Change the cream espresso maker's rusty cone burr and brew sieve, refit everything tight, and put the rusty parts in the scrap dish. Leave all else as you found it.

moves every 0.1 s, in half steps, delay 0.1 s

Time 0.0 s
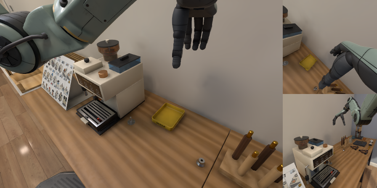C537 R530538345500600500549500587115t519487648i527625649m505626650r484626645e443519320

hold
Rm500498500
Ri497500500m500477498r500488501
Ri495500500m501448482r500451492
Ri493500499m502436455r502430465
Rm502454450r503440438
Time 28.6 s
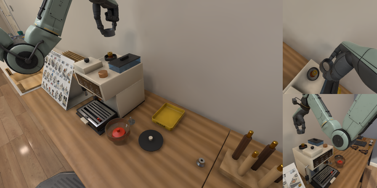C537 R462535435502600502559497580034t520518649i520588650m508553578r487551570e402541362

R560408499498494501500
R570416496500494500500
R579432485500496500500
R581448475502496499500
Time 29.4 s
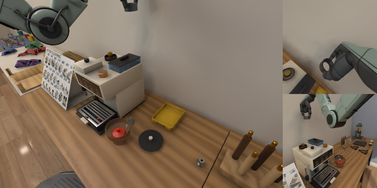C537 R492513426501600502553498585034t520518649i520588650m508554577r487552568e430520367

R535570439502494499500
R525584440500494500500
R516592445499494498500
R510596450499494498500
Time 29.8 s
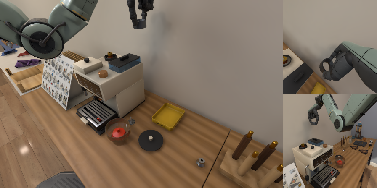C537 R500529413501600502549498587034t520518649i520588650m508554577r487552568e430526356

R505598454500492500500
R502598456500494500500
R500602460500494500500
R497602466500494500500
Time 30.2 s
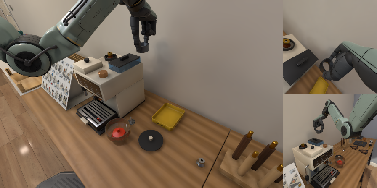C537 R501551403501600502545498589034t520518649i520588650m508554577r487552568e422535347

R497602469500494500500
R497604471499494498500
R498604476499494498500
R498604479502494499500
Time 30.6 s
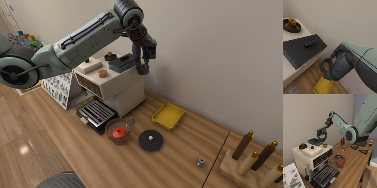C537 R501575396501600502540498592034t520518649i520588650m508554577r487552568e415541341

R497606481502494499500
R496606483
R496606485499496498500
R497606490499496498500
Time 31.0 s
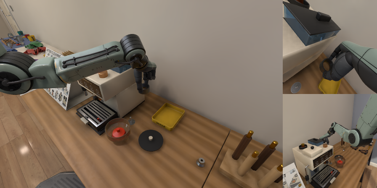C537 R500596393501600503537497593034t520518649i520588650m508554577r487552568e411544338

R498608491500496500500
R500604494
R500590497500498497500
R499574498500498497500
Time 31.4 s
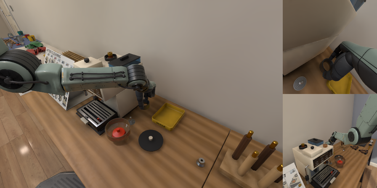C537 R500622391500600502534498594034t520518649i520588650m508554577r487552568e414542338

R500554500
R500540500
R500520500
R500504500
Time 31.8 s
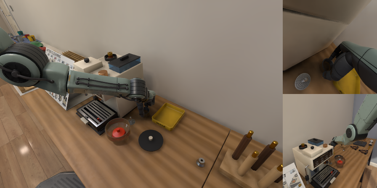C537 R499634390501600502533497594034t520518649i520588650m508554577r487552568e419538339

hold
hold
R500502500t500508499i501492499
Rt500501500i500499500
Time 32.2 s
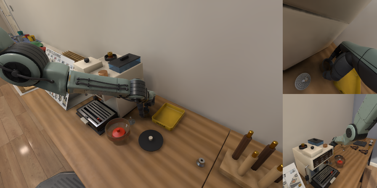C537 R500634390501600502533497594034t520518649i520589650m508554577r487552568e420538339

Rt500499500i500501500
R500496500
R500482500t500499500i500501500
R500464500t500499500
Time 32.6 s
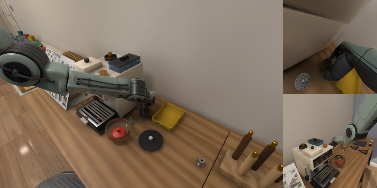C537 R500634390501600502533497594037t519516649i519591650m508554577r487552568e420538339

R500446500500504500500t500495500i500505500m500500501r500500501
R497434500498508501500t500493500i500509500m500499506r500498505
R497422503501512502500t500496500i500509500m500498509r500499506
R498414501501514502500t500499500m500499509r500499506
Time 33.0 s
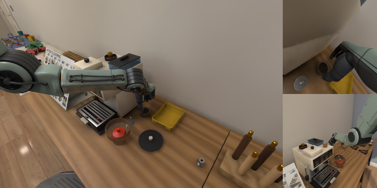C537 R500621390501600502537498593045t519511649i519597650m508553580r487551571e413542338

R497406503498516501500t500501500m499500506r500499506
R497396505498522501500m499501504r500498505
R495392507500526503500
R492392509500526503500
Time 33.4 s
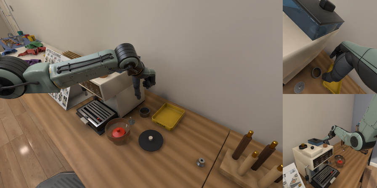C537 R499602391502600502548498588046t519511649i519601650m508552588r487549578e405546337

R491392511498528501500
R489392512498532501500
R489394515500532503500
R484394519501532502500
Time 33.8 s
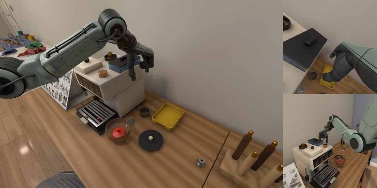C537 R497575393501600501569498573046t519511649i519601650m507553589r487548579e402547338

R480396522498534501500
R476396528498534501500
R470400536498534501500
R462408542498532501500
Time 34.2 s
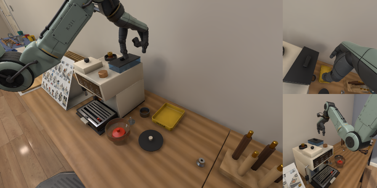C537 R492552398501600501585498553046t519511649i519601650m507553589r487548579e405545344

R452424551498532501500
R444444561500530503500
R438470569500528503500
R433498573498526501500
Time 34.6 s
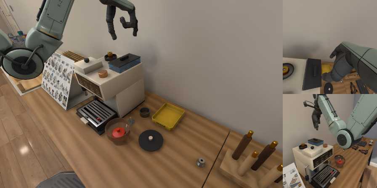C537 R481538409501600501595499531046t519511649i519601650m507553589r487548579e406542355

R430524572498524501500
R433544570498522501500
R438556563498520501500
R444564558498518501500
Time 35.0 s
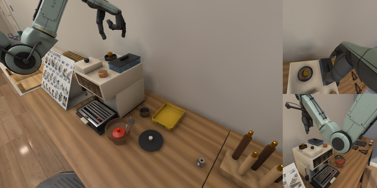C537 R466544425501600500599499513046t519511649i519601650m507553589r487548579e397542364

R455560546501512502500
R469546532501508502500
R483526517
hold
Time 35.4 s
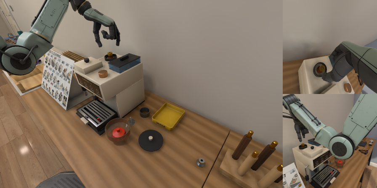C537 R457556434500600500600500504046t519511649i519601650m507553589r487548579e390544365

hold
hold
R500500500
R500504500t500503500i500498500
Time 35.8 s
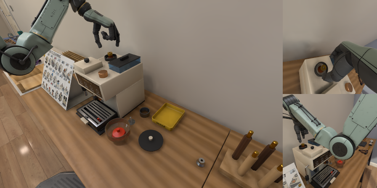C537 R457556434500600500600500504046t519511649i519601650m507553589r487548579e389544365

R500516500t500505500i500495500
R500530500t500505500i500495500
R500538500t500505500i500495500
R497538500t500504500i500495500
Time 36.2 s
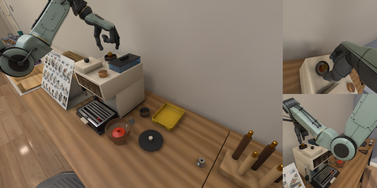C537 R457561434500600500600500504040t519516649i519596650m507553589r487548579e388545364

R498530501t500504500i500495500
R500522500t500504500i500495500
Rt500504500i500495500
R500504500t500504500i500495500
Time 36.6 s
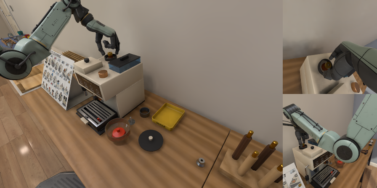C537 R457567434500600500600500504032t519521649i520591650m507553589r487548579e387546362

R500500500t500504500i500495500
Rt500504500i500495500
R500500500t500504500i500495500
Rt500504500i500495500
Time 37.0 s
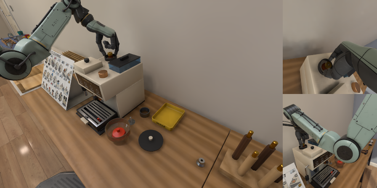C537 R457567434500600500600500504025t519525649i520585650m507553589r487548579e387546361

Rt500504500i500495500
Rt500504500i500495500
Rt500504500i500494500
Rt500505500i501494500
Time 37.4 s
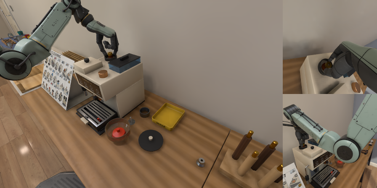C537 R457567434500600500600500504017t519530649i520580650m508553589r487548579e387546361

R500502500t500505500i501494500
Rt500505500i501494500
Rt501506498i501493498
Rt502517495i503483494m500500497r500500497
Rt503528490i505473488m501500496r500500496
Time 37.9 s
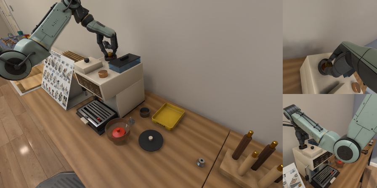C537 R457567434500600500600500504011t519533649i521575651m507553589r487548579e387546361

Rt503530490i505472488
R500500500t503527491i503475490m500500496r500500497
R500500500t503519495i495484494m500500496r500500497
Rt508518495i491487495m500500496r500500497
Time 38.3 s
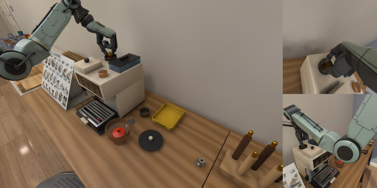C537 R456568434500600500600500504005t517537648i533568649m508553585r487548575e386546361

Rt510521494i497481493m500500496r500501497
Rt508524492i502478491m500500496r500501497
Rt505527490i503475489r500501497
R499502493499494498500t502528489i504473488m500501497r500501497
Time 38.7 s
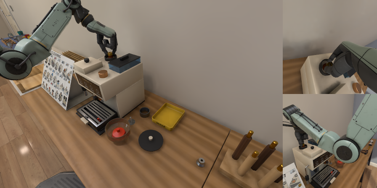C537 R457568435500600500600500504007t523537648i522572650m508553579r487549571e387546361

R499502493499466498500t501527490
R499500493500436500500t499526490m500501498r500501498
R503500495500424500500
R506500498500424500500t504526490i494476488r500501499
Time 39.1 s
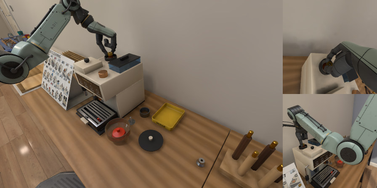C537 R456568434500600500596500529003t521538648i533567649m508554576r487550568e386548357

R506498498500426500500
R507500496500428500500t508526490
R509500489500428500500t501526491i503474489
R508498488503428500500
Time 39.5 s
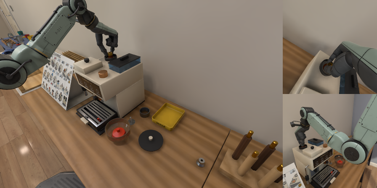C537 R455568436500600499565501576004t525539648i522570649m508554576r487551567e389549352

R506498492501426502500t493524491i505474488
R508500494500424500500
R510500494500422500500t492523491i505472488
R512498495500418500500
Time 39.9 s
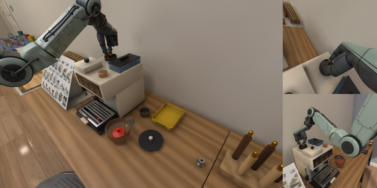C537 R455568435500600500514500599004t526539648i522570649m508554576r487551567e397546353

R513500497500414500500t492524491
R513498500500432500500
R514498501501468502500t499526490i502475488
hold
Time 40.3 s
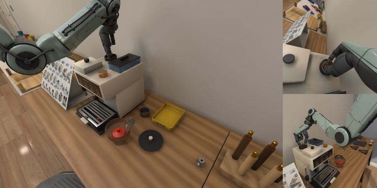C537 R455568434500600499457500590004t522538648i524570650m508554576r487551567e409539359

R511498504502500499500
hold
Rt504526490i495477489
Rt503513496i495486494
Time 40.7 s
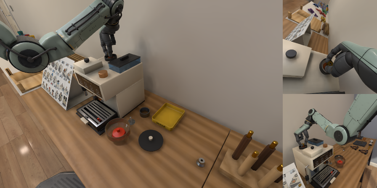C537 R456568433499600500455500589002t520539648i532567649m508554576r487551567e410538359

Rt501500500i501500500
Rt499500500
Rt498500500i503499500
Ri501499499
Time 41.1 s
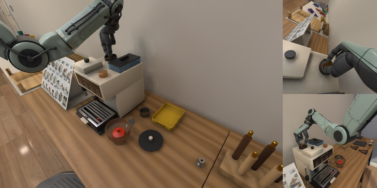C537 R456568434500600500454500589007t523536648i530570650m508554576r487551567e410538360

Rt499500499i501500499m500500501r500500501
R503498503t498496500i497506500m500499505r500498505
R504496502t497492500i492513501m500499507r500499506
R503492500t497489500i489516500m500500507r500499506
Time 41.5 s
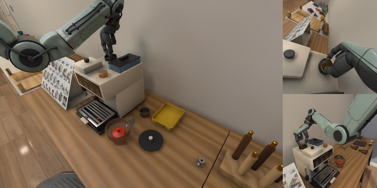C537 R456567434500600500455500589010t521534648i531573649m508554577r487551569e410538360

R499488498t499493500i492509500m500500507r500499507
R497484500t500498501m500499506
R498482501t501501500i499499500m500499505r500499504
R500486500500520500500i499499500
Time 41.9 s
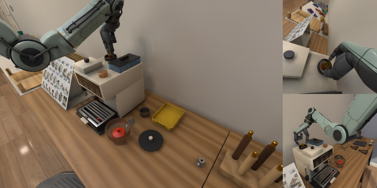C537 R456565434500600500455500589025t519525648i521587650m508553587r487549577e411538360

R500494500498556501500r500500501
R499500498500580500500r500500501
R499498498499586498500
R499498498500584500500
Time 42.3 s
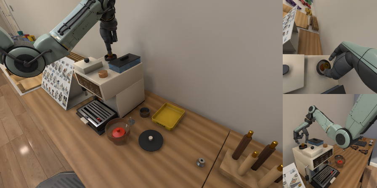C537 R457563434500600500489500599023t520527648i520586650m508552589r487549579e404542356

R501500502502580499500
R503502500500578497500
R502500499499576498500
R500500500499576498500
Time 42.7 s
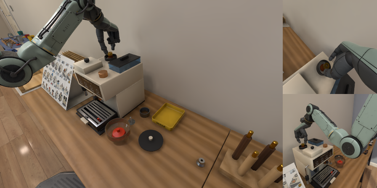C537 R457563434499600500549500587023t520527648i520586650m508552589r487549580e393547353

R500500500499576498500
R500500500499578498500
R500500500499578498500
R500500500499554498500
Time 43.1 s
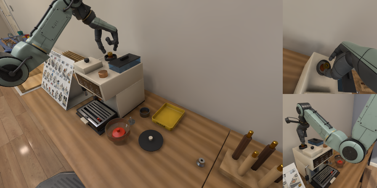C537 R457563434499600500589501546023t520527648i520586650m508552589r487549580e388548356

R500500500499522498500
R500500500
hold
hold
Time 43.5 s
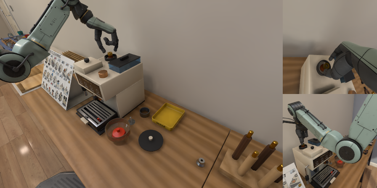C537 R457563434500600500597500523023t520527648i520586650m508552589r487549580e387547359

R500508500t500503500i500496500
R500518500t500504500i500495500
R500520500i500495500
R500516500t500503500i501495500
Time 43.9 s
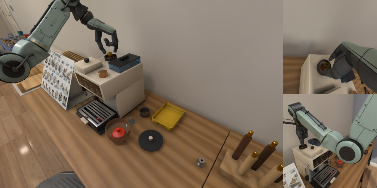C537 R457565434500600500597500523020t520529648i520583650m508552589r487549580e387547358

R500510500t500503500i501495500
Ri501495500
R500502500t500503500i500495500
Rt500503500i500495500
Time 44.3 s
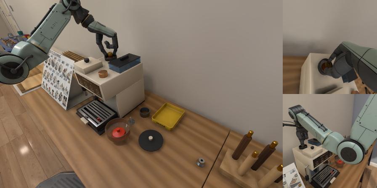C537 R457567434500600500597500523013t520532648i521577650m508552589r487549580e386548358

Rt499503500i500495500
R500500500t499501500i500498499
Rt501516496i503483494m500500498r500500498
Rt503530489i505470487m500500496r500500496
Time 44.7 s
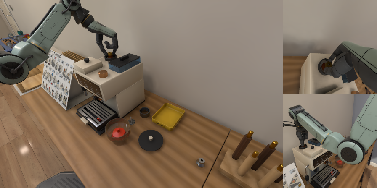C537 R457567434500600500597500523010t519534649i521574650m508552589r487549580e386548358

Rt504538484i507463482
R498500501t505537485m500500496r500500496
Rt509537485i500464481m500500496r500500497
Rt512537485m500500496r500500497
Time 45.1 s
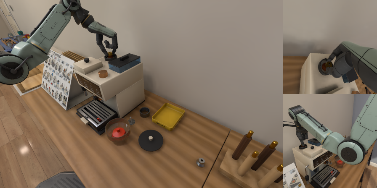C537 R457568434500600500597500523006t514537648i524571650m508552584r487549575e386548357

R500500497i506464482m500500496r500501497
hold
Rt511538484m500500496r500501497
R499500498500478500500
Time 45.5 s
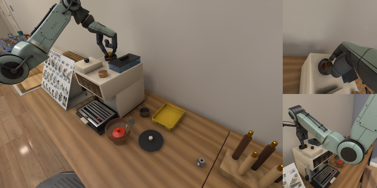C537 R457568434500600500597500523007t519536648i521572650m508552580r487550571e386548358

R498500501500446500500m500501497r500501497
R498500501500428500500
R498500501500426500500
R498500501501428502500t503537484m500501499r500501499
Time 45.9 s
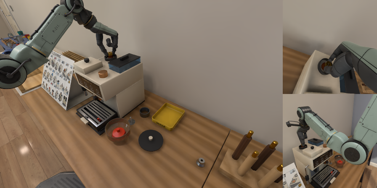C537 R457568434500600499580500560007t523536648i521572650m508553576r487551568e387549353

R498500501501428502500
R498500501501426502500
R497500500501426502500
R497502500500424500500
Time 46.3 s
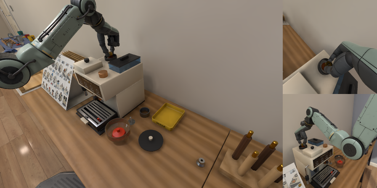C537 R457568434500600500536500593008t522536648i521572650m508554576r487552567e393548352

R497500500500426500500
R497500500501454502500
hold
hold
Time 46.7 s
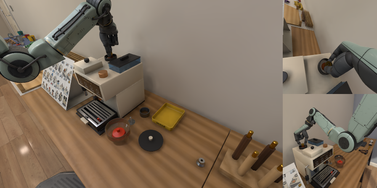C537 R457568435500600500495500600008t522536648i521572650m508554576r487552567e401544354

R499498493t502529490i505471488
R497494487t501510497i502490497
R484494475497506500500t500499500i499499500
R470496462497512500500t502497500i498499499
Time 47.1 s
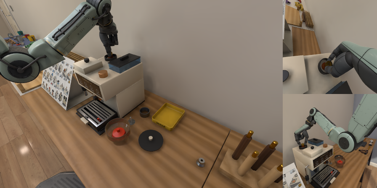C537 R456567434500600501495499600008t520539647i523576651m508554576r487552567e401544354

R471498456500514500500i500495498
R487500456500514500500t501496501i501492498
R509498464498514501500t500496500i499497498
R521500475498514501500t499494501i498506500m500500502r500498504
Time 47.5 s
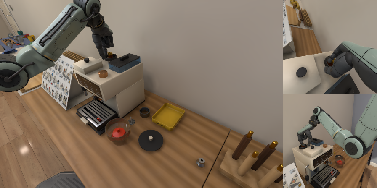C537 R452566425500600501504499600011t522535648i521575650m508554576r487552567e395548348

R528502489498514501500t498494500i498508500m500498508r500497507
R531500500499514498500m500499506r500497508
R527498514499514498500i499507500m499499509r500499507
R519500526500514500500t499500500i499507501r500500505
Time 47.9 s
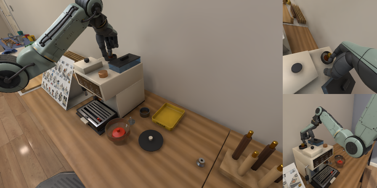C537 R457567422500600500513500599018t521529648i520579649m508553582r487548574e396548347

R506502535500514500500i499507501m500500506
R490502537499514498500i499507501r500500502
R473500530499512498500m500500502
R460498518502512499500
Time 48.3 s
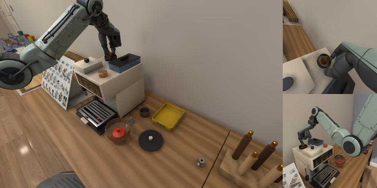C537 R459567428500600499524501597021t520529648i520585650m508552588r487548579e396547350

R456498503502512499500i500499500
R460500490500512500500i501496500m500500501
R473500478500514500500i501493500
R487502469500514500500i501491499
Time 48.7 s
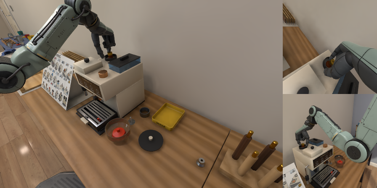C537 R450566429500600500534500594025t520529648i519592651m508552589r487548579e390549348

R503502466500514500500i500489499
R521500469498514501500i500489498
R537500479498516501500i498493499
R540500495500516500500i498499500
